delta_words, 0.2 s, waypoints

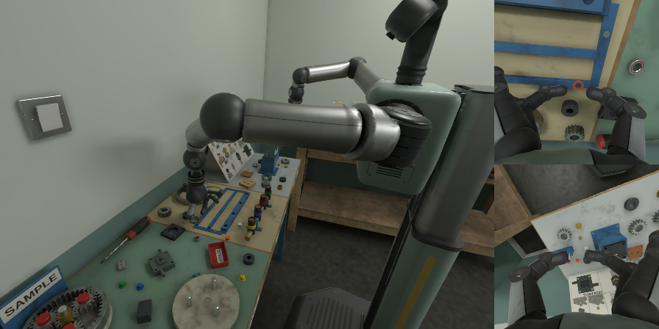R 245 378 1179, 1 100 1, -55 1 -84, 22, tips 0 -21 129, 23 102 129, 0 19 130, -23 102 129. L -159 533 688, 1 100 -1, -31 -1 -95, 27, tips 0 23 129, 23 -102 129, 0 -21 131, -23 -102 129. Base. Camera 553, 1 42 91, 100 -3 0

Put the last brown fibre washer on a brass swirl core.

R right 0 close 1t500499500i500500500m500500500r500500500 L left 1 down 5 near 1 close 1t500500500i500501501m500500500r500499500 B500500500
